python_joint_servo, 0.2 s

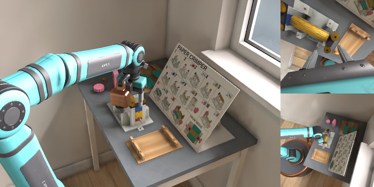R joints -15 -13 121 0 72 171, 494 114 144, 1 0 -100, 40 -91 0, 66. Camera -136 -617 903, 54 59 -60, 73 -68 0
arm.servo_j([-0.259, -0.231, 2.105, -0.002, 1.261, 2.985])
arm.gripper.move(0.066)

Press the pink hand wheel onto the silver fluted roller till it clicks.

arm.servo_j([-0.309, -0.234, 2.053, 0.006, 1.280, 2.985])
